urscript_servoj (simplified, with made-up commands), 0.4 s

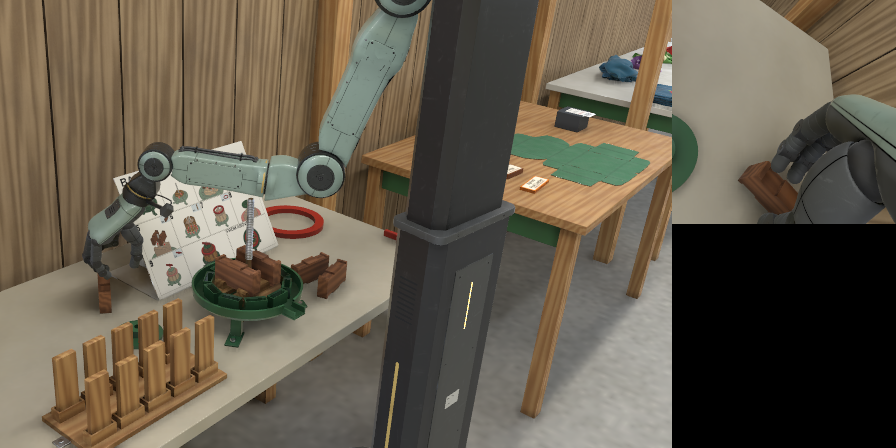R joints -45 13 83 2 -66 -27, 469 395 116, 11 -23 -97, 38 91 -17, 42, tips 20 26 149, 31 86 150, 8 87 150, -13 48 79. Torso joints 823. Base. Camera -870 1188 930, 61 -68 -41, -72 -69 8
servoj([-0.7784, 0.2190, 1.4419, 0.0370, -1.1559, -0.4784])
rq_move(162)
set_thumb([0.020, 0.026, 0.149])
set_index([0.031, 0.086, 0.150])
set_middle([0.008, 0.087, 0.150])
set_ring([-0.013, 0.048, 0.079])
set_torso([0.823])
set_base([0.000, 0.000, 0.0000])

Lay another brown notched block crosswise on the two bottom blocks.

servoj([-0.8282, 0.3387, 1.2069, -0.0923, -1.0588, -0.3352])
set_thumb([0.019, 0.026, 0.149])
